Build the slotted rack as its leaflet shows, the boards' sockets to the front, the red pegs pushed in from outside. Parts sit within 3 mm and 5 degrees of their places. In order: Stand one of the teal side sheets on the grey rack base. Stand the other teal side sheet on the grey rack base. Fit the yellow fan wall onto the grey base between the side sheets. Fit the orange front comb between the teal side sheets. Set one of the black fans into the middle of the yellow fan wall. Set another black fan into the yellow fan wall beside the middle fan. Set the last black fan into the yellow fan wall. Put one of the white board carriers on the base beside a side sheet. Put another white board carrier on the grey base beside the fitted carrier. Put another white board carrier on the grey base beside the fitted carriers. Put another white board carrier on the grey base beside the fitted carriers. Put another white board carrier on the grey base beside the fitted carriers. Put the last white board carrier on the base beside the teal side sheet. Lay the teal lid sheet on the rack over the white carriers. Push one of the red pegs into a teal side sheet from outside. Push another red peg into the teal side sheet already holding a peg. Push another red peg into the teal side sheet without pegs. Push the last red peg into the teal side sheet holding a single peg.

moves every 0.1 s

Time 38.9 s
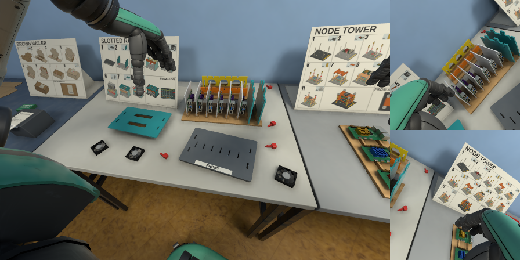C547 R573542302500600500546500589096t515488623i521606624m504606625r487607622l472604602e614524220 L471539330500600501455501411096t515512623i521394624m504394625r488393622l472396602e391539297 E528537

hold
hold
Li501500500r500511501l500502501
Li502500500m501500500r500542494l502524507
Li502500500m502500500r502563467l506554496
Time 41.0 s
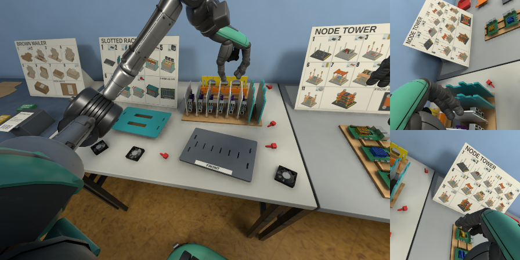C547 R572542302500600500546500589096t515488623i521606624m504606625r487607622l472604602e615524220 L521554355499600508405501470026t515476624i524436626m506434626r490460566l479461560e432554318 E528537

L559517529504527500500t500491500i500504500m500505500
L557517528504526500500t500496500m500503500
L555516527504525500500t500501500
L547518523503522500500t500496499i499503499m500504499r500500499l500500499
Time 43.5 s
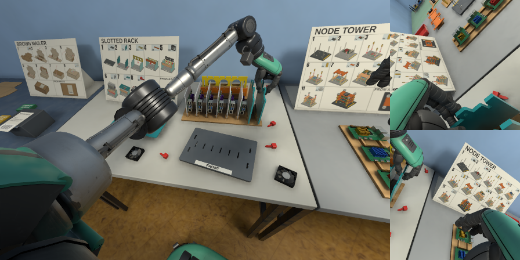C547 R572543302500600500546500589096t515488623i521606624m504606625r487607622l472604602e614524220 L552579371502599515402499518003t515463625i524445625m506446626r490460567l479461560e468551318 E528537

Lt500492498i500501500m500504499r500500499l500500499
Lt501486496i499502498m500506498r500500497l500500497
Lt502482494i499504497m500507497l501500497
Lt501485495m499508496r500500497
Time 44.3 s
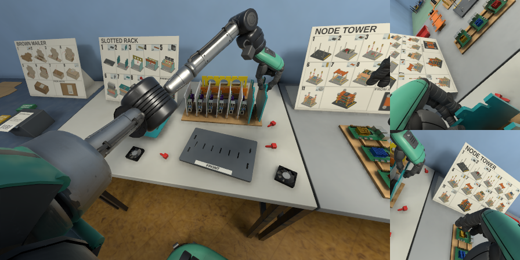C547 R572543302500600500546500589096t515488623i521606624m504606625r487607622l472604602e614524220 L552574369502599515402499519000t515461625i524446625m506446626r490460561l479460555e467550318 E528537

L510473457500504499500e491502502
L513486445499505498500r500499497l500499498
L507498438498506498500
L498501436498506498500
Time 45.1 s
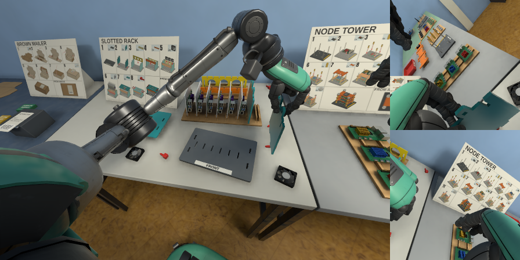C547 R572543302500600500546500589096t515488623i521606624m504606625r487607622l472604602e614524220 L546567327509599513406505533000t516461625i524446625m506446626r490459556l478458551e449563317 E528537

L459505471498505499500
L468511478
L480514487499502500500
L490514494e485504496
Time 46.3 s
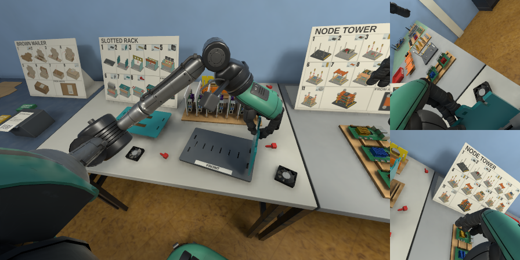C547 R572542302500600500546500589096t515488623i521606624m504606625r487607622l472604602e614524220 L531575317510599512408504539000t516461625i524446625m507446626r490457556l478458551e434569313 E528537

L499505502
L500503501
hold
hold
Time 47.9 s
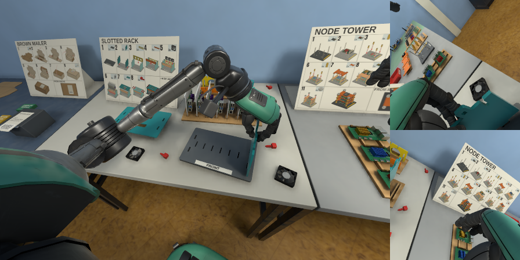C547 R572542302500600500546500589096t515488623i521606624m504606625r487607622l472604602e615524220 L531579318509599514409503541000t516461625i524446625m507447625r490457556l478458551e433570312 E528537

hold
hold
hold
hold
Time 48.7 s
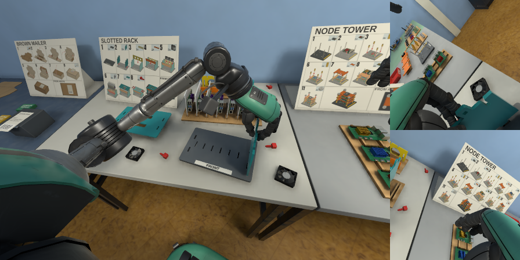C547 R572542302500600500546500589096t515488623i521606624m504606625r487607622l472604602e614524220 L531577318509599514409502541000t516461625i524446625m507447625r490457556l478458551e433569312 E528537

L500499499500500500500
hold
hold
hold
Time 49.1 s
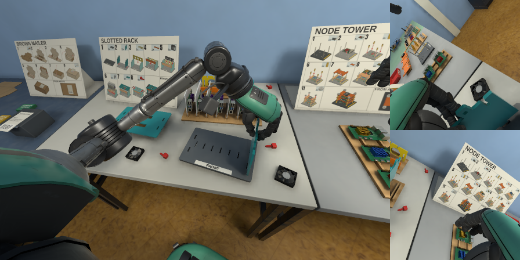C547 R572542302500600500546500589096t515488623i521606624m504606625r487607622l472604602e614524220 L531577317509599514409502541000t516461625i524446625m507447625r490457556l478458551e433569312 E528537

L499500499500502500500
L498500499500503500500
hold
L499500500500501500500
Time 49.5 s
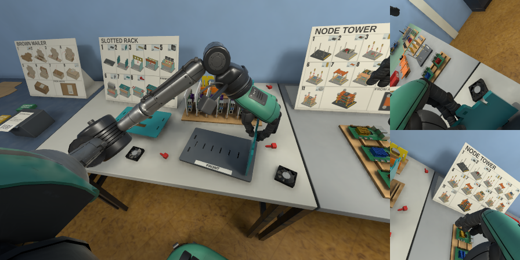C547 R572542302500600500546500589096t515488623i521606624m504606625r487607622l472604602e614524220 L531578317509599513410502543000t516461625i524446625m507447625r490457556l478458551e433569312 E528537

L500502500
L500504500
L500505500
L499505499
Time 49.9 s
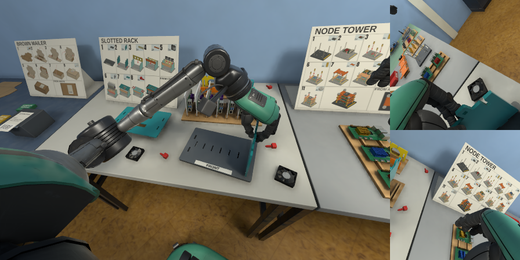C547 R572542302500600500546500589096t515488623i521606624m504606625r487607622l472604602e614524220 L531579317509599513410502544000t516461625i524446625m507447625r490457556l478458551e433570312 E528537

L499504499
hold
L500501500
hold
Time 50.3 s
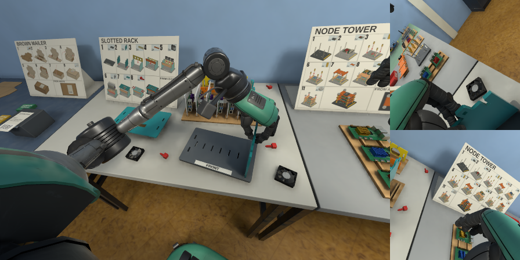C547 R572542302500600500546500589096t515488623i521606624m504606625r487607622l472604602e614524220 L530580317509599513410502544000t516461625i524446625m507447625r490457556l478458551e432570312 E528537

hold
Lt501493498i499503499m499504498
Lt500501500i500501500m500501500
Li500499500m500499500
Lt500501500i500498500m500498500
Lt500501500i500497500m500497500
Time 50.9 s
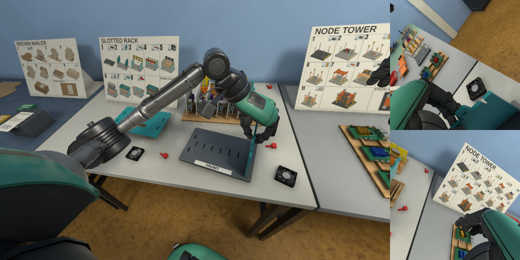C547 R572542302500600500546500589096t515488623i521606624m504606625r487607622l472604602e614524220 L530580317509599513410502544005t516464625i524444625m507445625r490457556l478458551e432570312 E528537

Lt500502500i500497500m500497500
Lt500505500i500495500m500494500r500501504l501502502
Lt499504500l500501503
Lm499497500r500502506l500502506
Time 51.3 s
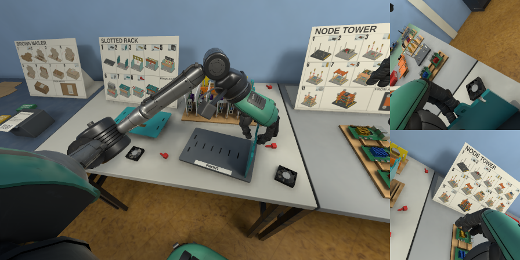C547 R572542302500600500546500589096t515488623i521606624m504606625r487607622l472604602e614524220 L530580317509599513410502544014t515468625i524439625m507439625r490458559l478460554e432570312 E528537

Lt499500499r500500504
Lr500499503l500500503
Lr500500502l501500502
hold
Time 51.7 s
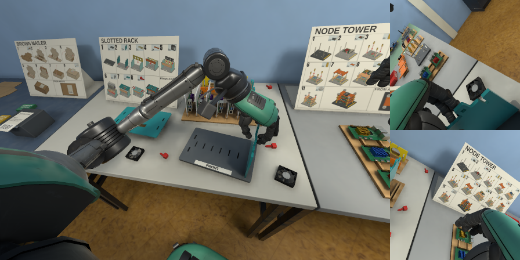C547 R572542302500600500546500589096t515488623i521606624m504606625r487607622l472604602e614524220 L530580317509599513410502544014t515468624i524438625m506439625r490458564l478461558e432570312 E528537

Lr500501501
Lr500501501l500500501
L500498500
L500487500r500501501
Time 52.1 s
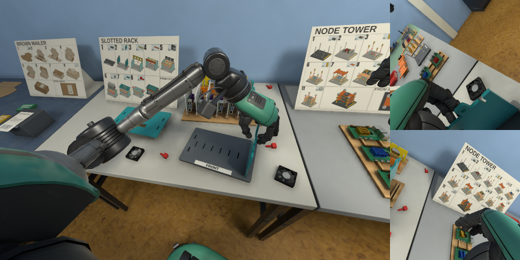C547 R572542302500600500546500589096t515488623i521606624m504606625r487607622l472604602e614524220 L530580317509599513410502544014t515468624i524438625m506439625r490460565l478461559e432570312 E528537

L501474503r500500501
L504460516500498500500
L507453531500495501500
L512461548500493501500
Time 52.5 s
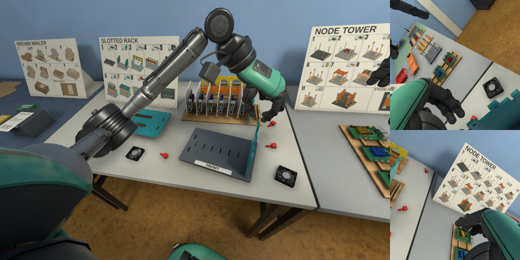C547 R572542302500600500546500589096t515488623i521606624m504606625r487607622l472604602e615524220 L532564326508599514408502540014t515468624i524438625m506439625r490460566l478461560e439563316 E528537

L515477561501491502500
L516489569501490502500
L516493571501490501500
L516497570501490501500
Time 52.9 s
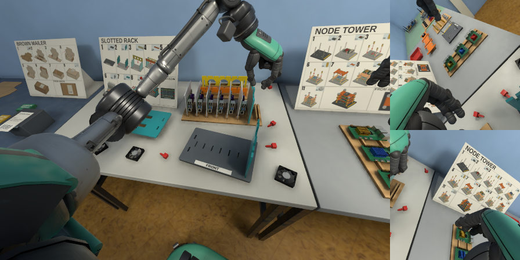C547 R572542302500600500546500589096t515488623i521606624m504606625r487607622l472604602e614524220 L538559353504599514404500528014t515468624i524438625m506439625r490460566l478461560e451553320 E528537

L515502565501490501500
L512515550502492501500
L508526533502495500500
L503528517
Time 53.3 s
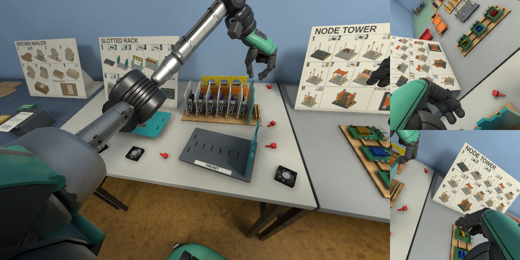C547 R572542302500600500546500589096t515488623i521606624m504606625r487607622l472604602e614524220 L542564371501599514402499519014t515468624i524438625m506439625r490460566l478461560e461546320 E528537

L500522507
L500512502
hold
hold
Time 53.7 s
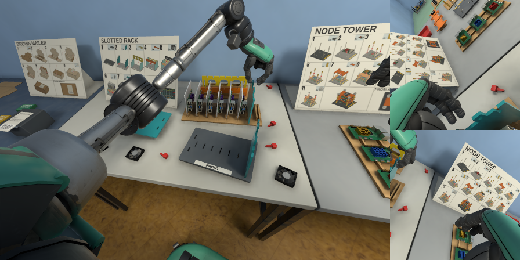C547 R572542302500600500546500589096t515488623i521606624m504606625r487607622l472604602e614524220 L543570373502599515402499518014t515468624i524438625m506439625r490460566l478461560e462549320 E528537

hold
L499507500500499500500
L499513500
L499517500
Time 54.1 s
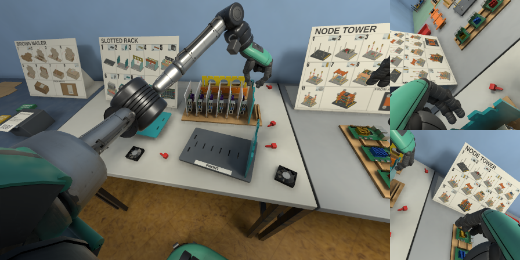C547 R572542302500600500546500589096t515488623i521606624m504606625r487607622l472604602e615524220 L542573373502599515402499518014t515468624i524438625m506439625r490460566l478461560e461550319 E528537

L500516499
L500514499
L500510500t500498500i499503500m500503500
L500507500t500496500i499505500m500505500
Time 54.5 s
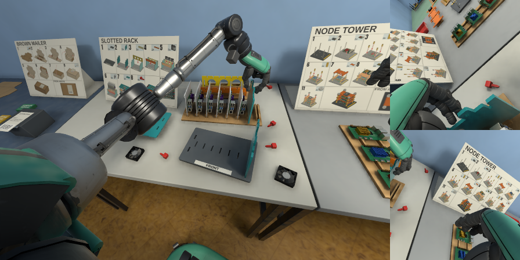C547 R572542302500600500546500589096t515488623i521606624m504606625r487607622l472604602e614524220 L542578373501599515402499518012t515467624i524440626m506441625r490460566l478461560e460553319 E528537

L500504500i500506500m500505500
Lt500496500i500506500m500505500
Lt500497500i500506500m500505500
Lt500496501i500505500m500505500
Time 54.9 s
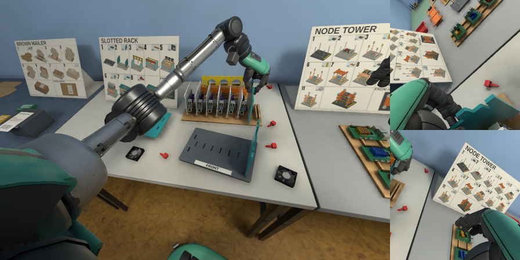C547 R572542302500600500546500589096t515488623i521606624m504606625r487607622l472604602e614524220 L542579373501599515402499518003t515464625i524446626m506446626r490460566l478461560e460554319 E528537

Lt501496499i499502499m500501499
Lt501491496i499503497m500502497r500500498l501500498
Lt502487494i498505497m499504496r500500497
Lm499505497r500500497l501499497
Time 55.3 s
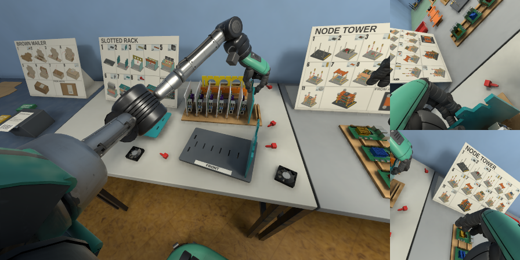C547 R572542302500600500546500589096t515488623i521606624m504606625r487607622l472604602e614524220 L542579373501599515402499518001t515462623i524446625m506446625r490460564l479461558e460554318 E528537

Li498507498m500506498r500500497
Lt501490497m500506498r500500497l501500498
Lr500500497l500500498
hold
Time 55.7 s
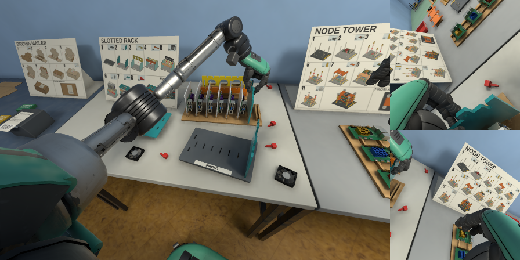C547 R572542302500600500546500589096t515488623i521606624m504606625r487607622l472604602e614524220 L542579373502599515402499518001t515463624i523447625m506447625r490460560l479460555e460554319 E528537

L499498499t501488496i499506498r500499497l500500498
hold
Lr500499498l500499498
hold
hold
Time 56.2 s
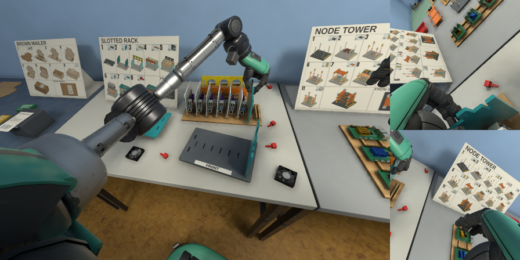C547 R572542302500600500546500589096t515488623i521606624m504606625r487607622l472604602e614524220 L542579372502599515402499518001t515463624i523447626m506447625r490459557l478459552e460554319 E528537

L501488500r500499499l500499498
L501475500
L501455500500501500500e506473505
L499442499
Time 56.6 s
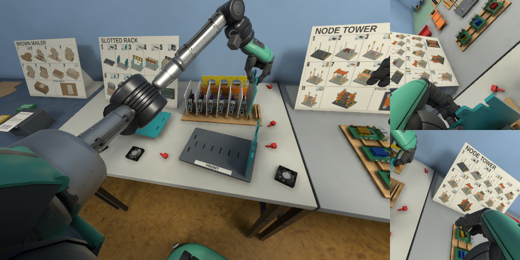C547 R572542301500600500546500589096t515488623i521606624m504606625r487607622l472604602e614524220 L543566372502599515402499518001t515462624i523447626m506447625r490458556l478458551e461549319 E528537

L494433496
L486435491499501500500
L470448481499503499500
L454464472499505499500
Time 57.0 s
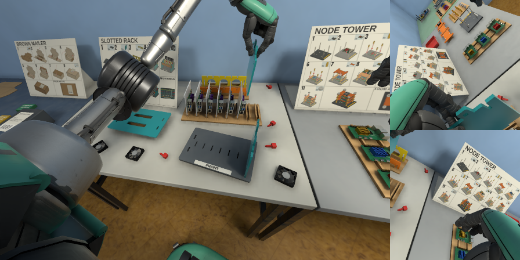C547 R572542302500600500546500589096t515488623i521606624m504606625r487607622l472604602e614524220 L534543367503599515402500521001t515462624i523447626m506447625r490458556l478458551e459538321 E528537

L443484467499506499500
L440498464499506498500e442525498
L441512463499506498500
L442520463499506499500
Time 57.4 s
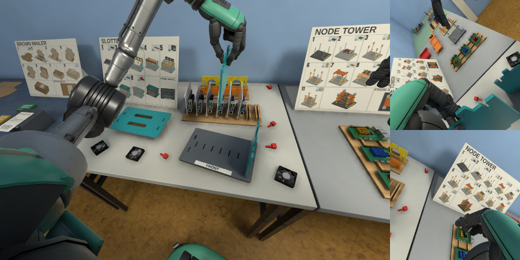C547 R572543302500600500546500589096t515488623i521606624m504606625r487607622l472604602e615524220 L511543353507599515404503529001t515462624i523447626m506447625r490458556l478458551e437548321 E528537

L445530465498506500500
L448536467498506499500
L453541470498505499500
L459543474498504499500
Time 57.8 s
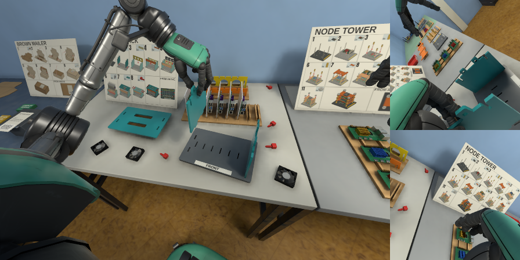C547 R572543302500600500546500589096t515488623i521606624m504606625r487607622l472604602e615524220 L491558340510599514407504536001t515462624i523447626m506447625r490458556l478458551e412558309 E528537

L471542481498503500500
L483539488499502500500
L493531495
L498522498
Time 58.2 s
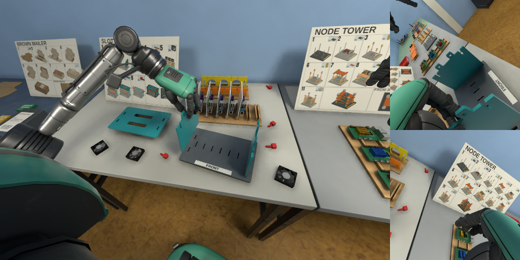C547 R572543302500600500546500589096t515488623i521606624m504606625r487607622l472604602e615524220 L485572336511599512408505538001t515462624i523447626m506447625r490458556l478458551e398560298 E528537

L499511500
hold
hold
L500499499
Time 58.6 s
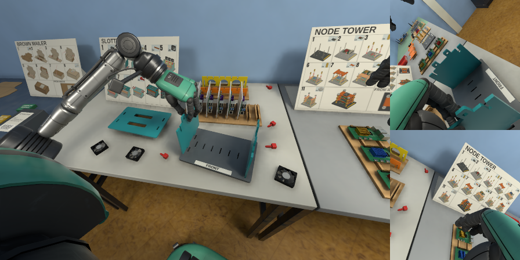C547 R572543302500600500546500589096t515488623i521606624m504606625r487607622l472604602e615524220 L485574336510599512408505538001t515462624i523447626m506447625r490458556l478458551e398561297 E528537

hold
L500503500499500500500
L500507500498500499500
L501508500
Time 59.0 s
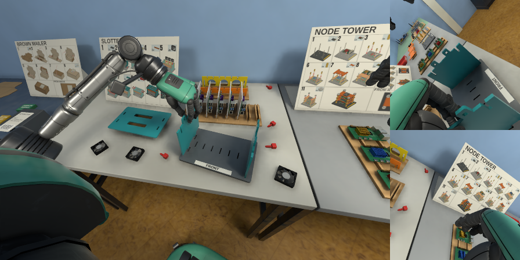C547 R572543302500600500546500589096t515488623i521606624m504606625r487607622l472604602e615524220 L485576336511599511408506538001t515462624i523447626m506447625r490458556l478458551e398561297 E528537

L500506500499500499500
L500503500
hold
hold
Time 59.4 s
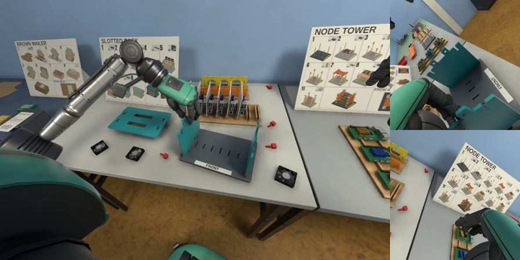C547 R572543302500600500546500589096t515488623i521606624m504606625r487607622l472604602e615524220 L485577336512599510408507538001t515462624i523447626m506447625r490458556l478458551e397562296 E528537

hold
L500501500
hold
L500501500
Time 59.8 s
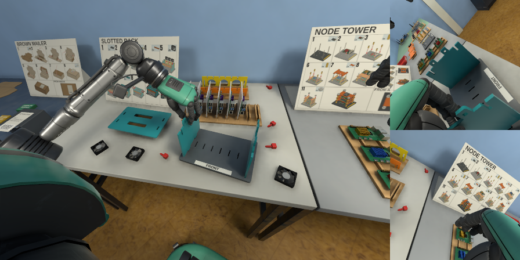C547 R572543302500600500546500589096t515488623i521606624m504606625r487607622l472604602e615524220 L485578336512599510408507538001t515462624i523447626m506447625r490458556l478458551e397562296 E528537

L500501500
L500503500
L500505500
L500506499
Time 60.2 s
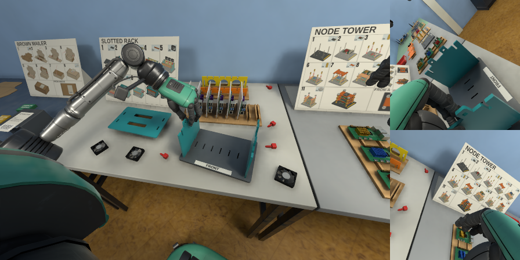C547 R572543302500600500546500589096t515488623i521606624m504606625r487607622l472604602e615524220 L485579336512599510408507538001t515462624i523447626m506447625r490458556l478458551e397563296 E528537

L500505499
hold
hold
L500500500
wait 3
Lt500494498i500503499m500502499
Lt500501500i500501500m500501500
Li500499500m500499500
Lt500501500i499498500m500498500
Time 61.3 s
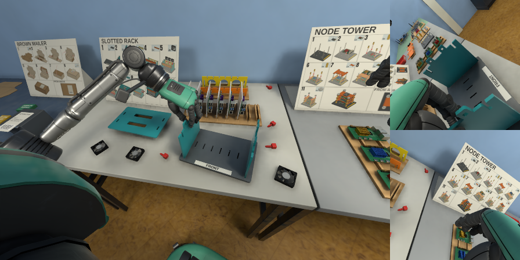C547 R572543302500600500546500589096t515488623i521606624m504606625r487607622l472604602e615524220 L485580336512599510408507538003t515464624i524446626m506446625r490458556l478458551e397563295 E528537

Lt500502500i500497500m500497500
Lt500503500i500497500m500497500
Lt500504500i500494500m500495500r500501502l500501503
Lt500502500r500502506
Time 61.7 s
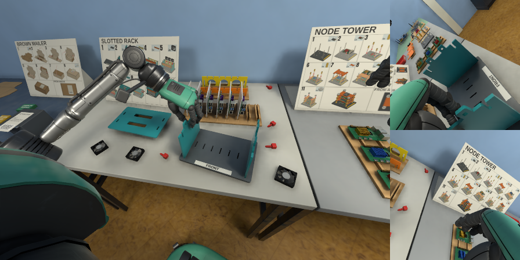C547 R572543302500600500546500589096t515488623i521606624m504606625r487607622l472604602e615524220 L485581336512599510408507538010t514467624i523442626m506442625r490458557l478458551e397563295 E528537

Lm500497500l501502506
Ll501501503
Lr500500502
Lr500500502l500500502
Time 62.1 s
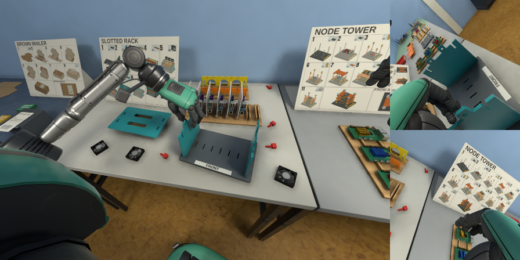C547 R572543302500600500546500589096t515488623i521606624m504606625r487607622l472604602e615524220 L485581336512599510408507538014t515468624i523439626m506439625r490460563l479460556e397563295 E528537

Lr500500502
Lr500500502
Lr500500502l500500502
hold
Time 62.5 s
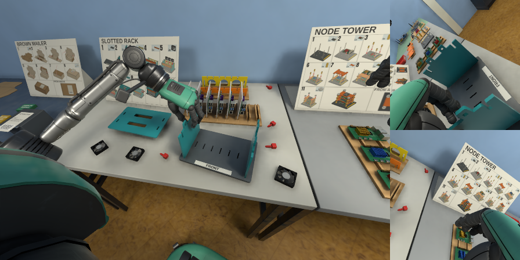C547 R572543302500600500546500589096t515488623i521606624m504606625r487607622l472604602e615524220 L485580336512599510408507538014t515468624i523439626m506439625r490460565l478460558e397563295 E528537

L500493500
L500484500l501501501
L500476500
L500474500
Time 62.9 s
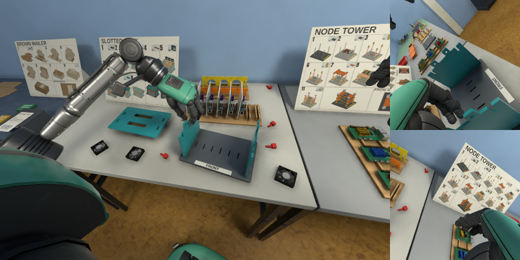C547 R572543302500600500546500589096t515488623i521606624m504606625r487607622l472604602e615524220 L485575336512599510408507538014t515468624i523439626m506439625r490460566l479461560e398562297 E528537

L500478500
L500484500
L500492500
hold
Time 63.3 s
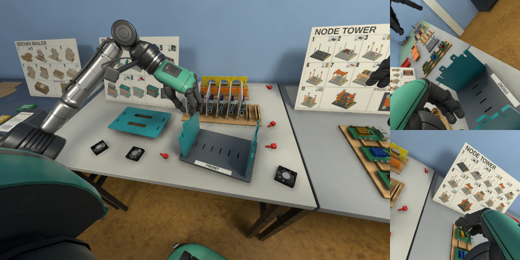C547 R572543302500600500546500589096t515488623i521606624m504606625r487607622l472604602e614524220 L485568336512599510408507538014t515468624i523439626m506439625r490460566l479461560e400560299 E528537

hold
hold
hold
hold
hold
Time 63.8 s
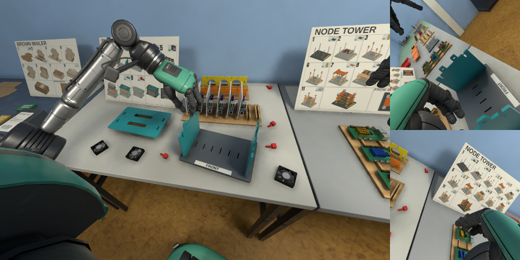C547 R572543302500600500546500589096t515488623i521606624m504606625r487607622l472604602e615524220 L485568336512599510408507538014t515468624i523439626m506439625r490460566l479461560e400560299 E528537

R500497499e499503503 L500497499
R499489499e497509508 L500490499e502494499
R499480499501500500500e494510512 L499480499e505489498
R499475499e491507512 L499475499e507485498
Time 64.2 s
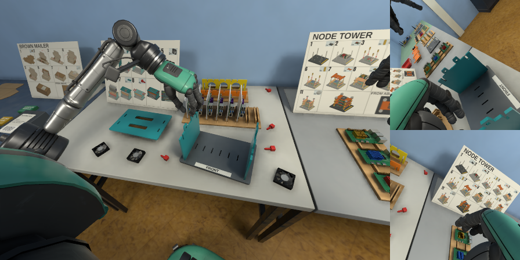C546 R573542303500600501546499589096t515488623i521606624m504606625r487607622l472604602e614530224 L486568337512599510408507538014t515468624i523439626m506439625r490460566l479461560e401562300 E528537

R500479499e490505511 L500478499e507485497
R501486500499500500500e489507510 L501486500e506488497
R501495502e490513510 Le505495498
R501502502e494513507
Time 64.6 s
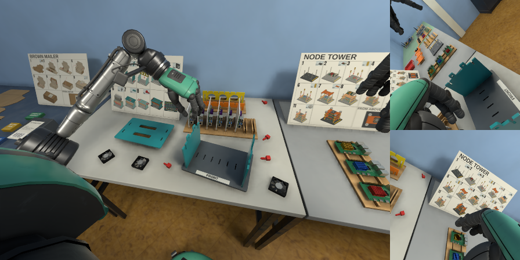C544 R575544306500600501547499588096t515488623i521606624m504606625r487607622l472604602e612543232 L488570341512599510408507538014t515468624i523439626m506439625r490460566l479461560e406566304 E528537

L500501501
R500499500
hold
hold
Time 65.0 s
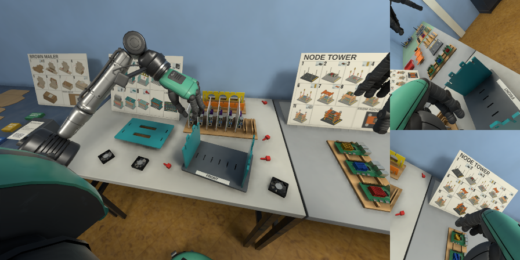C544 R575545306500600500547500588096t515488623i521606624m504606625r487607622l472604602e611544232 L488571341512599510408507538014t515468624i523439626m506439625r490460566l479461560e406566303 E528537

B504505500
B511514501
B521525502
B528534503
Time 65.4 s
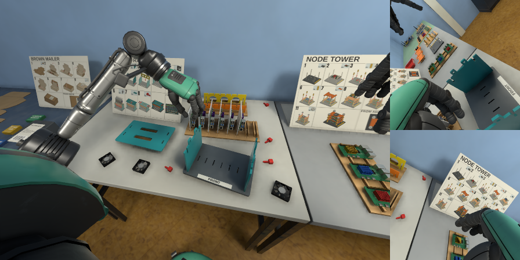C544 R575545307500600501547499588096t515488623i521606624m504606625r487607622l472604602e610545234 L488570341511599511408507538014t515468624i523439626m506439625r490460566l479461560e405566305 E528537

B534541503
B536544503
B536543503
B532539503
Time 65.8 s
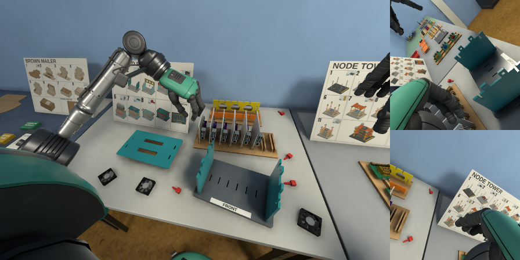C544 R575545306500600500547500588096t515488623i521606624m504606625r487607622l472604602e611544232 L488571341512599510408507538014t515468624i523439626m506439625r490460566l479461560e406566303 E528537

B526532502
B519523501
B510513501
hold
